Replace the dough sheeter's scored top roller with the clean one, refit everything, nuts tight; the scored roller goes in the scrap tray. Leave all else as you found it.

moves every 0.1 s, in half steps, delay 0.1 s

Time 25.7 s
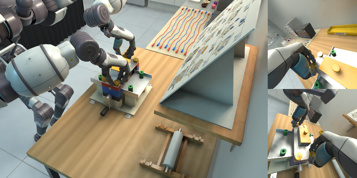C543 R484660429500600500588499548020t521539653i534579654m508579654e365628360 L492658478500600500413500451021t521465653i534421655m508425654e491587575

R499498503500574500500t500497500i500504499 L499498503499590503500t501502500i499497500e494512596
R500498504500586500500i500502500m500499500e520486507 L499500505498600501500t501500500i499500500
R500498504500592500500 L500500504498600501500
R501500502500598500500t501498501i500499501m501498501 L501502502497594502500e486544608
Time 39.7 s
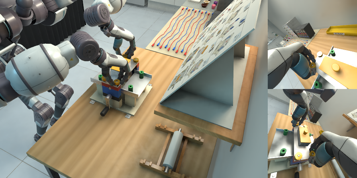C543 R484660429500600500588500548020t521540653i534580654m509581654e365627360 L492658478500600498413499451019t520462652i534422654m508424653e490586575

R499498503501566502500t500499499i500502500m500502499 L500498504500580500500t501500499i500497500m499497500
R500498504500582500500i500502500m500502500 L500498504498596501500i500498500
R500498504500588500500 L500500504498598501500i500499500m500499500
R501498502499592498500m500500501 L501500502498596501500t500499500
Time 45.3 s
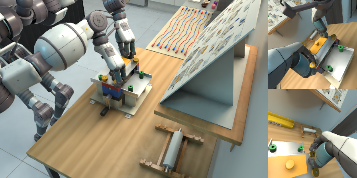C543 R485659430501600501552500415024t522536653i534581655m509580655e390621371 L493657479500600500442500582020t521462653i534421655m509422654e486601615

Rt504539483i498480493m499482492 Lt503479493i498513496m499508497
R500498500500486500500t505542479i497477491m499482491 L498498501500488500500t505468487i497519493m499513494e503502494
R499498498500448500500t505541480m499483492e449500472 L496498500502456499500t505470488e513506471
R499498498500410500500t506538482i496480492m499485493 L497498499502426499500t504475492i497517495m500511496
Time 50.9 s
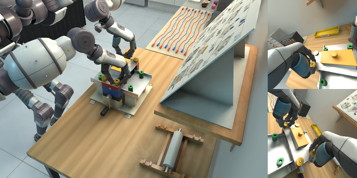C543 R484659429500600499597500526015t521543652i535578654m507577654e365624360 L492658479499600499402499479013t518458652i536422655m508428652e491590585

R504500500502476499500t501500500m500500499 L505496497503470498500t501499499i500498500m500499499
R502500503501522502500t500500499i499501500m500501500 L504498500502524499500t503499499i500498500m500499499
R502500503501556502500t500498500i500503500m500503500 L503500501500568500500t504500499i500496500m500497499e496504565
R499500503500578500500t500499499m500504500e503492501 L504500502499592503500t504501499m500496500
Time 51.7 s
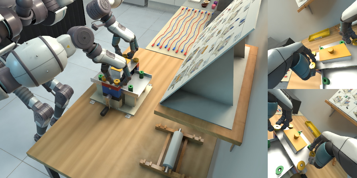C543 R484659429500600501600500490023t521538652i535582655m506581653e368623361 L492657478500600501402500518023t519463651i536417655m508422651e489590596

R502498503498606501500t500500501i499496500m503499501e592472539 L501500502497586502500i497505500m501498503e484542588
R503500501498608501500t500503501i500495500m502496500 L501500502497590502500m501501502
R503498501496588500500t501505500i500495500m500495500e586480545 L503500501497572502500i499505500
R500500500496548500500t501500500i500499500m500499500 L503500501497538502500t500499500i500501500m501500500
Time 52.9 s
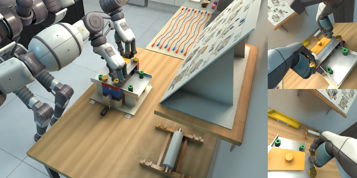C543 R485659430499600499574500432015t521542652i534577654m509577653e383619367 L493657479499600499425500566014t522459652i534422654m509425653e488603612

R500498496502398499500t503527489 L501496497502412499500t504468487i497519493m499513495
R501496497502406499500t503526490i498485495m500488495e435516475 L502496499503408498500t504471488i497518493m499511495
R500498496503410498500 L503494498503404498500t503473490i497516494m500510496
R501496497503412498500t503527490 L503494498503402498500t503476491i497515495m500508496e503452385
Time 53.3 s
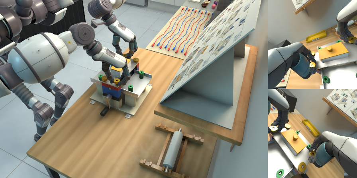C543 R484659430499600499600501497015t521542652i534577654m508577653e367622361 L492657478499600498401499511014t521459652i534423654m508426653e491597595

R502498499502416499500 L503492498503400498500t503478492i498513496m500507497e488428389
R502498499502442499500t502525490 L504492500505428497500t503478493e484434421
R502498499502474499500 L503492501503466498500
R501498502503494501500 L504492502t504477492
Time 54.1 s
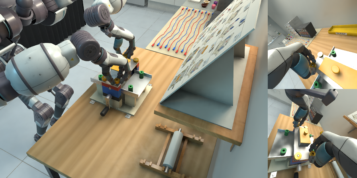C543 R484658429500600500586500552015t521542652i535576654m509578654e366626360 L492657478500600499415500447015t520461652i534424654m508426653e491586574

R499474503 L504500502500504500500t500501500i500499500m500499500
R501472502t503525490m499487494e504480502 L503500501500504500500
R500478500 L501502502500520500500t500500499i500499500m500499500
R500486500 L501502502501558502500i500498500m500498500
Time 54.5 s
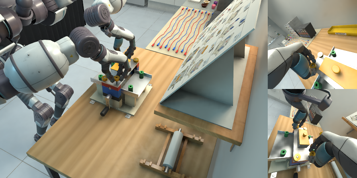C543 R484654429500600500586500551015t521542652i535576654m509578654e366624361 L492657478500600500414500449019t520464653i534423654m508425653e491586574

R500494500 L500502504499594503500t500502500i500496500m500496500e494516601
Rt503527490m499487494 L500500504498614501500t500502500m500496500
L500498504497616502500m500497500e485540634
L499500503497608502500i500499500
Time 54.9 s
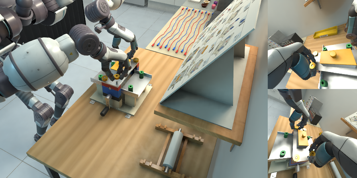C543 R484652429500600501586499552015t521542652i535576654m509578654e366623361 L493657478500600501400500502025t520466653i534419654m508421653e490589590

L500498500497600502500t502498501i499503500m501501501e482546608
R499500498 L500500500497594502500t502496501i499505500m501503501
L502498499497582502500e486538571
Rt503528489i497484494m500486494 L501500502497548502500t500495500i500499500m500503500
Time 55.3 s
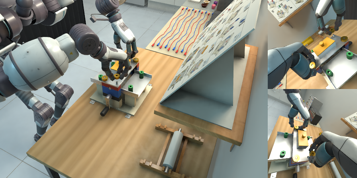C543 R484652429500600500586500551015t521542652i535576654m508577654e366623361 L493657478500600501425499567023t521464653i534421655m509421654e487598611

L500500500497508502500t501487496i499508498m499505498
L497500499498462501500t503470489i498517494m499513494e511514480
L499498498500428500500t504467486i497520493m499515493
L499496498499410498500t504474490i497517494m499511495
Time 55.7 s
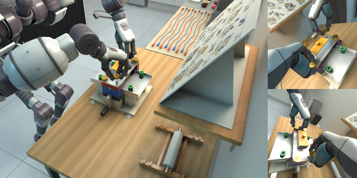C543 R484652429500600500586500551015t521542652i535576654m509577654e366623361 L493657479500600500437500578017t521460653i534421655m509424654e487601614

L501494497501402497500t505472489i496518494m499512495e519456401
L501494497503394498500t505469487m500512494
Rt503527490i496485495m499487494 L502492496503386498500e512442366
L503492498503380498500t505472489i497517494m500510495e504442364
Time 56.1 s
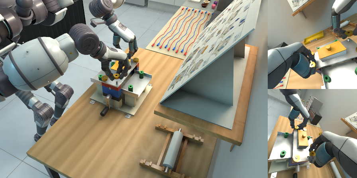C543 R484652429500600500586500551015t521541652i535576654m509577654e366623361 L492657478499600499401499517015t521460652i534422655m508425653e491596597

L503490498504388495500t505474490i498515495m499509496e496444377
L503490498505430497500t505475491i498514495m499508497e491458422
L504490500503472498500t505477492i498513496m499507497
Lt505478493i498512496m500507497
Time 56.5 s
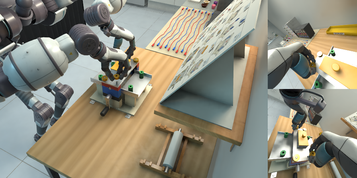C543 R484652429500600500586500551015t521541652i534577654m509577653e366623361 L492657478500600499412499452016t520460653i534422654m509425653e491587575

Lt505479493m500506497
L503492501t504480494i498510497m500505498
R500502493500502500500t503526491 L503494501t502490498i499505499m500502499
R499502482500506500500 L503498501500502500500t499500500i501500500m499500500
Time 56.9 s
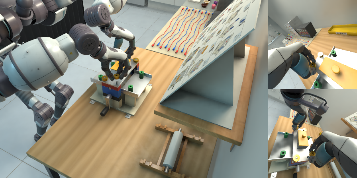C543 R484652429500600500586500551015t521541652i534577654m509577653e366623361 L492657478500600500415500447016t520461653i534422655m508426653e490586574

R498508464500512500500 L503500501500504500500t500500499i500499500m500499500
R496514449500518500500 L503500501500504500500t500500499
R497530444500522500500t503525490i498486495m499489495 L502500499500530500500i499499500m500498500
R498546448500524500500i498487495e464510491 L500500500500570500500t501500500i500498500m500498500e497508571
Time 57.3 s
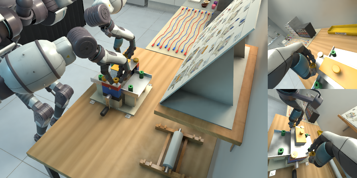C543 R484653425500600500589500547015t521541652i534576654m509577653e363624359 L492657478500600500414500449020t520464653i534421655m508425653e491586574

R498566453498528501500t503524491e464514491 L500500504498602501500t501503500i500496500m500496500
R496578449497532499500t503526490i497485495m500488495e463522492 L500500507498616501500i500497500m500496500e489532632
R497592446499536498500t504530488i497483494m500486494e466530494 L500500504498614501500
R497598444500538500500t504531487e469532495 L500500500497606502500t501500500i500501500m501498501
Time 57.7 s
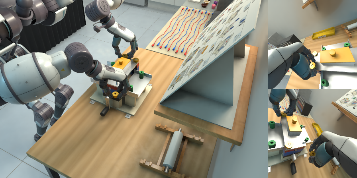C543 R483666412500600500596500527015t521541652i534576654m508577653e356628358 L493657478500600501400500507026t521466653i533418655m508421653e490590592

R498594453500534500500e480528498 L501498497497598502500t501496501i500505500m501502501
R499586466500530500500t504530488 L501500502497594502500i500505500m501503501
R501572481499524498500t503528489 L501500502497574502500t500495500i500505500m500505500
R500564488497516499500 Lt500494498i500504499m500503499
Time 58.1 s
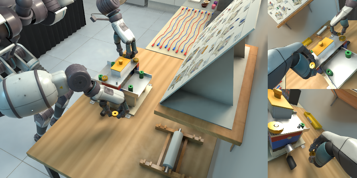C543 R483685403500600501600500503015t521542652i534576654m509577653e350634357 L493657478501600502429499570023t521464654i533421655m509421655e487598612

R499554494497508499500t503526490i497485494m500488494 L500500500497492502500t502477492i498513495m499510495e503516501
R498540497t503525491i497486495m500488495e500512500 L497498499498450501500t504463485i497521492m499516492e513506471
R500526500t502514496i498492498m500493498e500504500 L497496499500422500500t504467487i497519493m499514494
R500512500500500500500t500502500i500499500m500499500 L499494498502408499500t506468487
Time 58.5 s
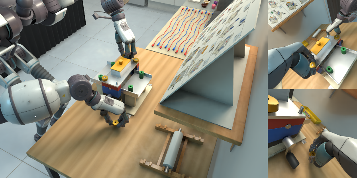C543 R483695401500600500600500495015t521541652i534576654m509577653e350638357 L493658479500600500435500576016t520460652i534422655m509424653e487602613

R500508500t500500499i500501500m499500500 L498494497501400497500t507466486i496520493m499514494
Rt500500499m500500499 L500494496502390496500t507465485e519454373
R500498500m500501499 L501496497503384498500t507469488i497519493m499510495e514454365
R499496498t501500500i500501500 L501494495503380498500t506474490i498517494m500508496e501440363
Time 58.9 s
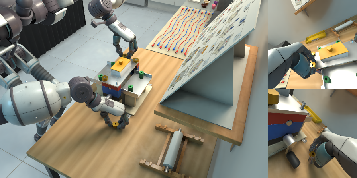C543 R483698401500600500600500495019t521539652i534578654m508579654e350639357 L492657479499600498401499511014t520459652i534422655m508426653e491596595

R500496500t500497500i500504500m500504500 L502494496505400497500t506477492i498514495m500506497e493444388
R500498500t500490501i500510500m500510501 L503494498505444497500t506479493m500504498
Rt500489501i499509500m500510501 Lt506481494i497513496m500504499
Rt501493501i499505500m500505501 Lt506482494i497512496m500504499
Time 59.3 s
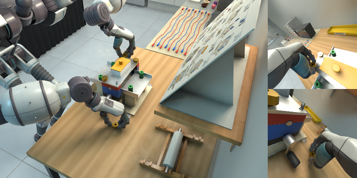C543 R482698401500600500600500495024t521537652i534581654m509582653e350638357 L492657478500600499413499450014t519460652i535422655m508426652e491587575

Rm500499500 Lm500503499
R502498499 Lt505485496i498510497
R502486499 L503500498t501494499i500504499m500501500
R501468502 L504504500500502500500t499500500i501500500m500499500
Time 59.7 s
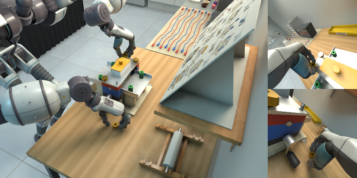C543 R482697401500600500600500495040t521528653i534588654m509588654e350638357 L492657478500600500415500448015t520460652i534422655m508427653e491587574

R501440502 L504504500500504500500i500499500
R500418500e504466500 L503504498500508500500t501500500m500499500
R499412498e502462499 L502502499500542500500i500498500m500498500e497498539
R500418500e502466499 L501502502498582501500t502501499i500497500m500497500
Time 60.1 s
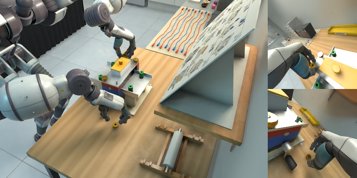C543 R483689401500600500600500495039t521528653i534588654m509587654e350635357 L492657478500600500414500449019t518463653i535422655m508425653e491587575

R499440503 L500500504498608501500t501502499i500496500m500496500
R500458504 L500500504498616501500t501503499m500496500e489538632
R501480502 L501500502498612501500t500502500m500499500
R501490497 L500500500497604502500t502500501i499502500m501498502e481546615
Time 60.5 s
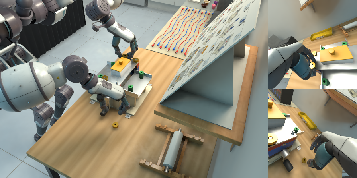C543 R482673401500600500600500495039t521528653i534588654m509587654e351629357 L493657478500600501401500513025t520465652i534418655m508421653e490591594

L500500500497596502500t501497501i499505500m501502502
L499498503497592502500i499505500m501503501e482542580
L501498502497564502500t500496501i500505500m500504500
L503498501497526502500t500496501i500501500m500501500
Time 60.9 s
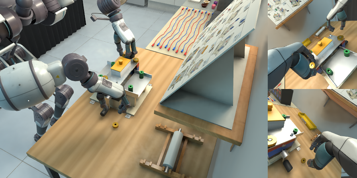C543 R482672401500600500600500495039t521528653i534588654m509587654e351629357 L492657478501600501426500568023t521464653i534421655m509421655e487599613

L500502500499478503500t501495499i499504499m500503499e508518491
L497500499500438500500t502481493i498511496m499510495
L499498498500414500500t503472489i498517494m499514493
R500498500 L501496497501406497500t503477491i498515495m499512495
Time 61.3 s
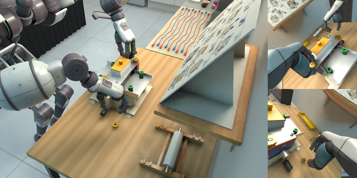C543 R482672401500600500600500495039t521528653i534588654m509587654e351629357 L493657479500600500432499573018t521461653i534421655m509423655e487602612

L499496498501400497500t503473489i497516494m500512495e519458394
L501496497502392496500t503472489i497517494e515446378
L502494496503386498500i497517494e506438367
L502496496503382498500t503471489e499442367
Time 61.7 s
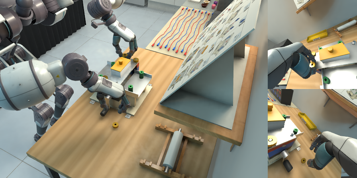C543 R482672401500600499600500495039t521528653i534588654m509587654e351629357 L492657479499600498400499506015t521460652i534423654m509426653e491595593

L503494498505408497500t504472490i497515495e496456401
L502496499505454497500t504475491i497513495m499510496
Lt504477492i497512496m499509497
L504498502502498499500t504480493i497511496m499507497
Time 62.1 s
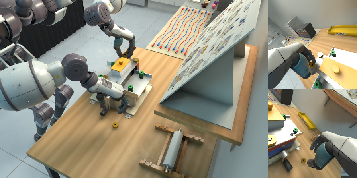C543 R482672401500600500600500495039t521528653i534588654m509587654e351629357 L492657478500600499415500448015t520460652i535424654m509426653e491587574

Lt504481494i498510497
L503498501t503482494m500505498
L503496501t503479493i498511496m500506497
L503486501t503478493
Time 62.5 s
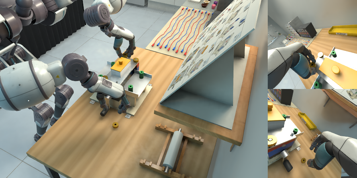C543 R482672401500600500600500495039t521528653i534588654m509587654e351629357 L492657478500600500415500447015t521461652i534423654m508426653e491586574

L503478501t503476492i497513496m500508497
L503474501t504474491i497514496m500509497
L501480502t504473490i497515495m500509496
L500486500t503481494i498512496m500507497
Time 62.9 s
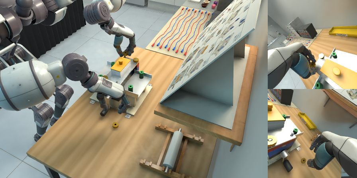C543 R482672401500600500600500495039t521528653i534588654m509587654e351629357 L493654478501600500415500447015t521460652i534423655m508426653e490585574

L500492500t502486496i498511497m500505498
Lt502487496i498510496m500504498
Lt502487496i498509497
Lt502488496
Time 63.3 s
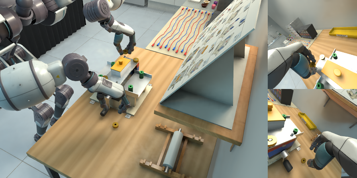C543 R482672401500600500600500495039t521528653i534588654m509587654e351629357 L493651478500600500415500447016t521460652i534423655m508425654e490584574

Lt502485496i498510497m500505498
Rm500501500 Lt503481494i498512496m500507497
R499498503500504500500t500499500i500501500m500502500 L502498503500504500500t503479493i498513496m500508497
R498494508500510500500 L505496509500508500500
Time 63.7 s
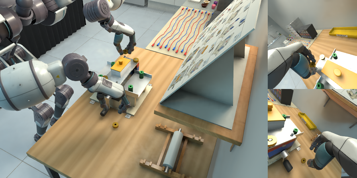C543 R482672401500600500600500495040t521528653i534588654m509588654e351629357 L493651478500600500415500447015t521460652i534423655m508425653e490584574

R496486516500518500500 L508496518498516501500m500507497
R493478525500528500500 L513500530498526501500e495504556
R492474530500536500500 L516508535500534500500t503481494e496508572
R490472531500538500500 L515518533500538500500t503480493i497514495m500508497e496516572
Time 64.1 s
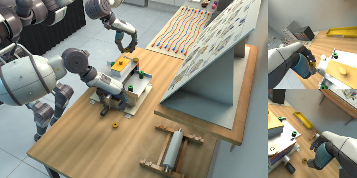C543 R482669405500600500598500479041t521527653i534589654m509589654e353628357 L495651482500600500409500460015t521460652i534423655m508425654e490585581

R489472532500540500500 L511528526498538501500t503477492i497515495m500509496e497526571
R490472531500540500500 L509536520498538501500t504474491i497516494m500510496e499534566
R491474533498540501500 L508538518500538500500t504473490i497517494m500511496e498532564
R491472533499540503500 L508542518500538500500e497536562
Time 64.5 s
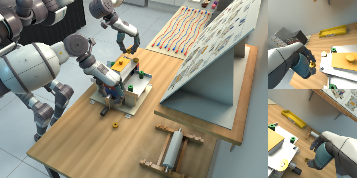C543 R479663411501600500588500453041t521527653i534589654m509589654e359624358 L497657487500600500401500486015t521460652i534423654m509425654e489589595

R490472534499540503500 L508542518498538501500t504474490m499510495e493536564
R490474534501540502500 L508542518498538501500t503476491i497516494m499510495e492538565
R490476534498538501500 L507540517498538501500t503478492i497515495m500509496e490536562
R490478534498538501500 L507542517498538501500e488538558
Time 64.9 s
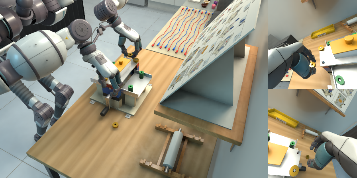C543 R477658418501600501572500430041t521527653i534589654m509589654e368620362 L499665491500600500401500513015t521459652i535423654m508426653e488596607

R489478537499540503500 L507542517498538501500
R490480538501540502500 L507542517498538501500t503478493i497514495m499508497
R490482538499540503500 L507540517498540501500t503479493
R490486538499540503500e536378542 L507542517498540501500
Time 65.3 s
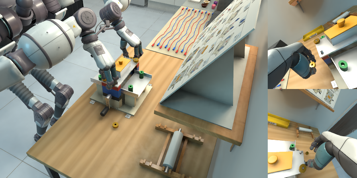C543 R475653425501600500550500413041t521527653i534589654m509589654e379616366 L500674494500600501408500539015t521460652i535423654m509425654e485604618

R488490539499540503500e524348546 L507542517498538501500
R485484541501542502500e526350557 L508540518498538501500
R485488541501540502500e529400550 L507540519498538501500
R490496534501532502500e527434542 L509544516498536501500
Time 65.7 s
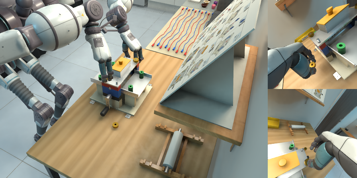C543 R472651433500600500524500403041t521527653i534589654m509589654e386594375 L502682498501600501422500563015t521460652i535423654m508425654e482611628

R494500522501524502500e521448536 L509548511498530501500
R496500514501516502500e513462527 L504552507499524503500
R498500508e507478517 L501546506499514503500
R499502505500504500500 L499536503
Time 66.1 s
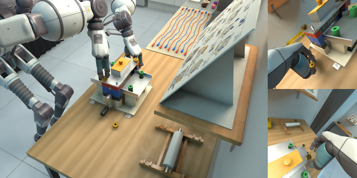C543 R471650437500600500508500400042t521527653i534589654m509589654e390583382 L503692500500600501436499577015t521460652i535423654m508425654e479616633

R498504501 L500522500t502490497i498507498m500504498
L499512498t500501500i500499500m500500501
L500506500m500499500
L500502500i500499500m500499500
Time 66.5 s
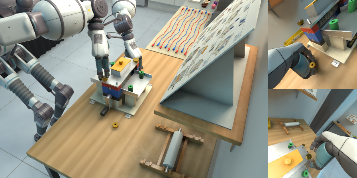C543 R471651437500600500507500400042t521527653i534589654m509589654e391582383 L503696500500600500437499578017t521461652i534423654m508425654e480618634

L500500500t500500499i500499500m500499499
L500498500t500501500i500498500m500498500
Lt500505500i500494500m500493500
Lt501510501i499490500m500487500
